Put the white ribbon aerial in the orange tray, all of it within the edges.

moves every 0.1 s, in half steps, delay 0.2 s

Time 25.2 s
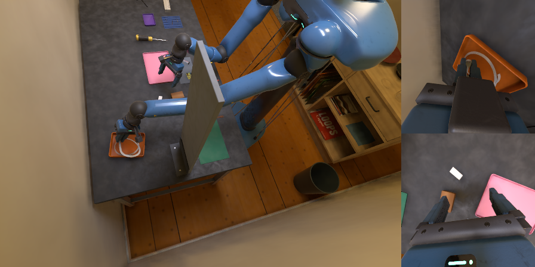C564 R490721426469593478429493570094e565710473 L438735341452584476581553524012e544680373

hold
L500502500
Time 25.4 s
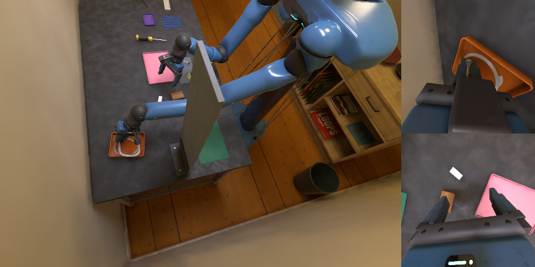C564 R490721426469593478429493570094e565710473 L437737341450584478582554518012e544680372

L500500500
hold
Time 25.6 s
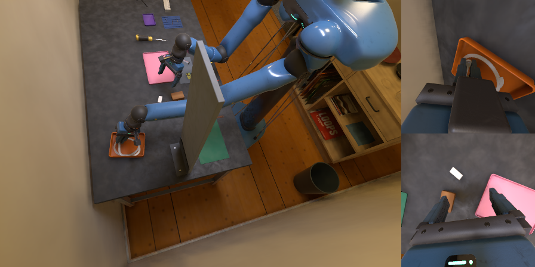C564 R490721426469593478429493570094e565710473 L437738341450584478582554518012e544680372

hold
L500498500500500500512
hold
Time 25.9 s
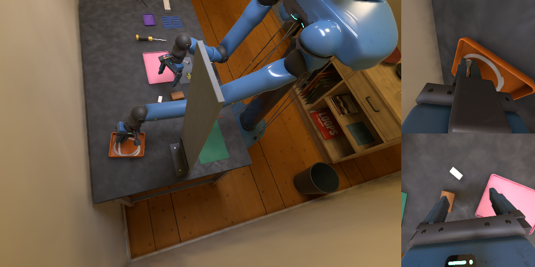C564 R490721426469593478429493570094e565710473 L437738341450584478582554518012e544679372

L502500501
hold
hold
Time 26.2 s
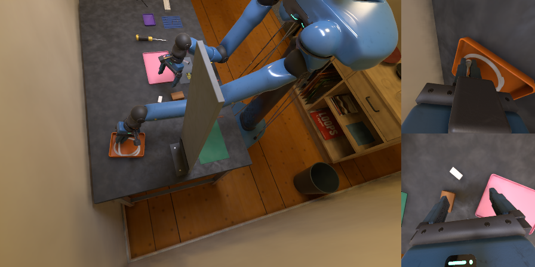C564 R490721426469593478429493570094e565710473 L437738341450584478582554518019e544679372

hold
L500496500
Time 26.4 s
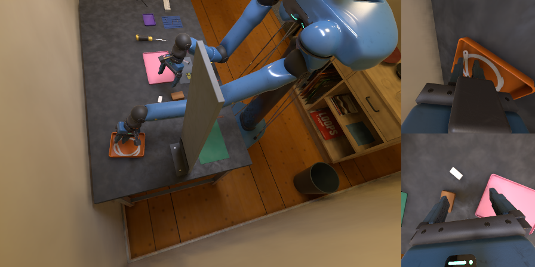C564 R490721426469593478429493570094e565710473 L438738341450584478582554518024e544680372

L506488502
L513476506
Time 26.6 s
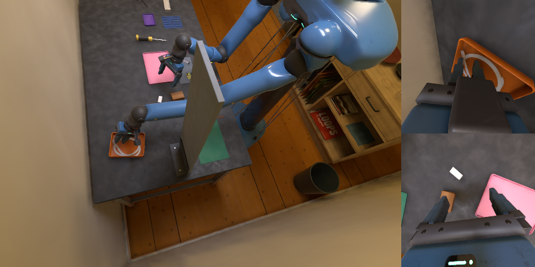C564 R490721426469593478429493570094e565710473 L437738341450584478582554518024e544680372

L521458509
L524440511
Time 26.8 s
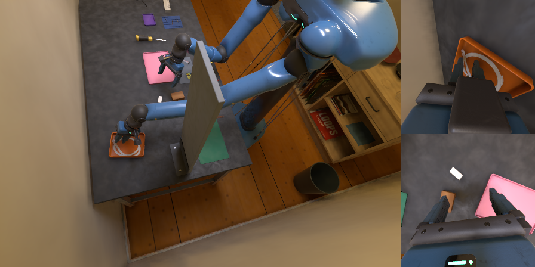C564 R490721426469593478429493570094e565710473 L439736342450584478582554518024e546683373

L521426509
L513418506
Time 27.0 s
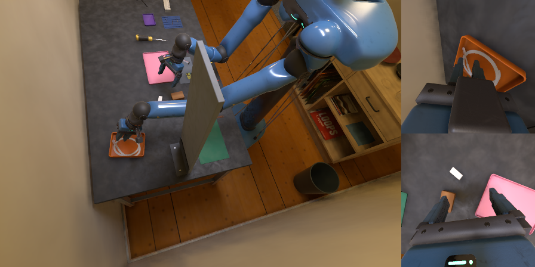C564 R490721426469593478429493570094e565710473 L441729343450584478582554518024e549686374

L505418503
L502426501
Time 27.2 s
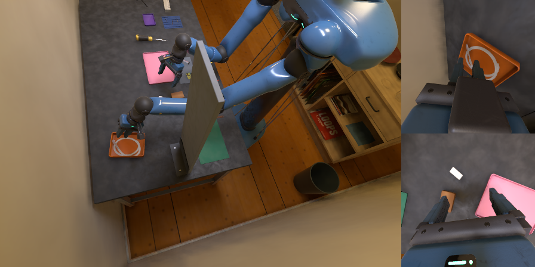C564 R490721426469593478429493570094e565710473 L443720344450584478582554518024e549687374

L502442501
L501458498
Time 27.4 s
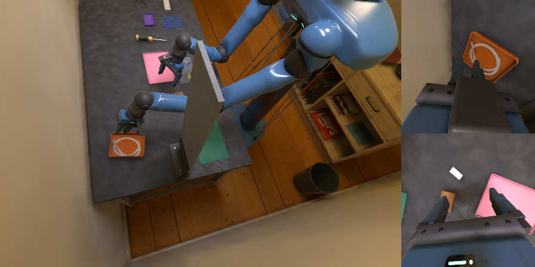C564 R490721426469593478429493570094e565710473 L443712344450584478582554518024e548685374

L501474498
L500486500
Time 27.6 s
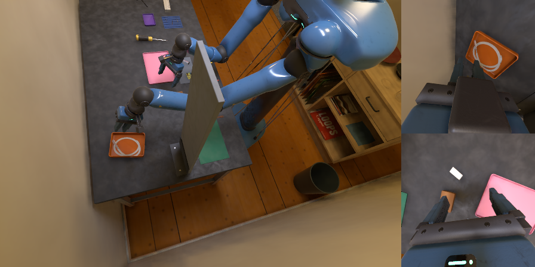C564 R490721426469593478429493570094e565710473 L443707344450584478582554518024e547684373

L500494500
hold
